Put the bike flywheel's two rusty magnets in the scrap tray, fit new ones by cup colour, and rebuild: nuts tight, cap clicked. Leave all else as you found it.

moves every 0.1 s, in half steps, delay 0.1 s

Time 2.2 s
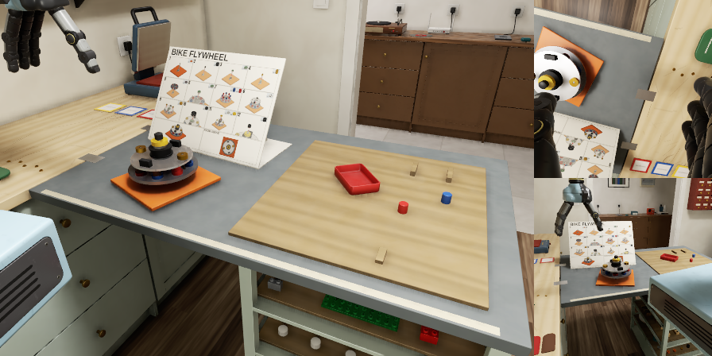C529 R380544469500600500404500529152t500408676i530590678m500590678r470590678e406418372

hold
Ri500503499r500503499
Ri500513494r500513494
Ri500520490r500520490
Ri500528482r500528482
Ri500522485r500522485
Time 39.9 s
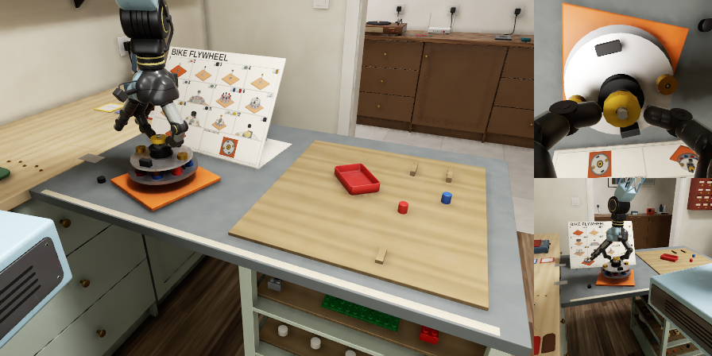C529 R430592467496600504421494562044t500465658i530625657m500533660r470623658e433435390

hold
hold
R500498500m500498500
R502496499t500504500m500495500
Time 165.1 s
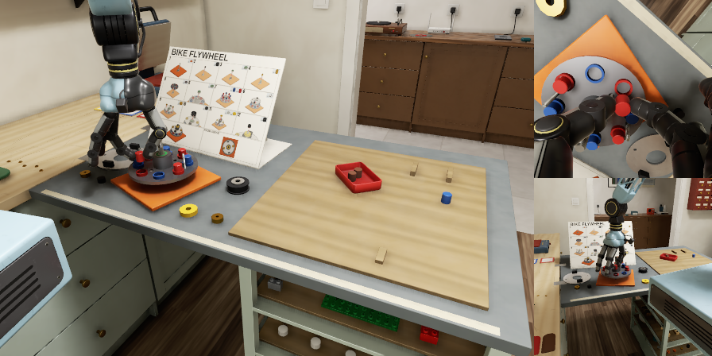C529 R420593457499600500401499488014t500480675i530595676m500517678r470595676e439433386

R500518482535500505500
R499520480528500503500
R498522491511500501500
R500522500
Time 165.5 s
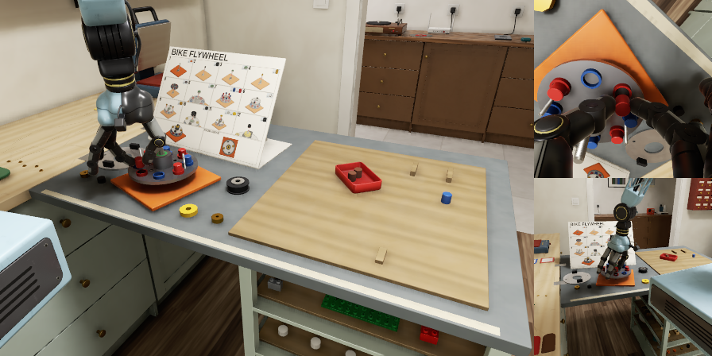C529 R420597454497598517401499488014t500480675i530595676m500517678r470595676e436430383

R502516499
R502508496
R500504497
R501502494
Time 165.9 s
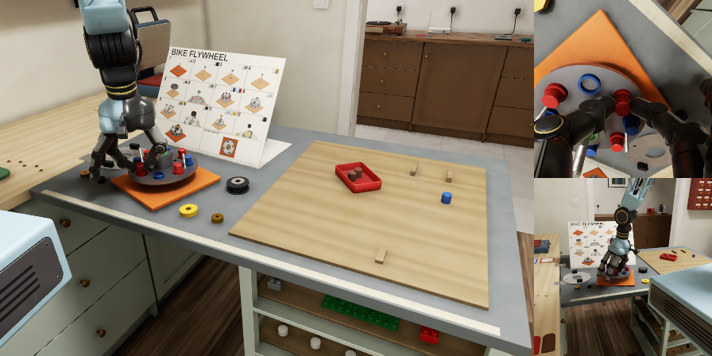C529 R420600454497598517401499488014t500480675i530595676m500517678r470595676e435431385

hold
R500500500492500499500
R499502506480500498500
R499504508475500498500
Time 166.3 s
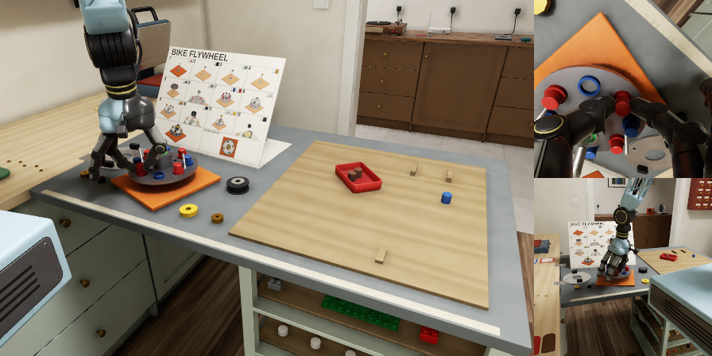C529 R420600454497599513401499488014t500480675i530595676m500517678r470595676e436432386

R498504507477500498500
R498502504486500499500
hold
Re508502501
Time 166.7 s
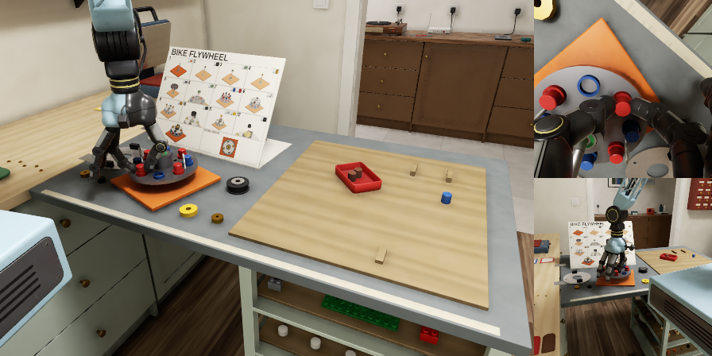C529 R420601455499600500401499488014t500480675i530595676m500517678r470595676e439437390

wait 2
Rt500511496m500483493r500499500
R500500500t500504499m500493498
Rt500499500m500501500r500501500
Rr500501500
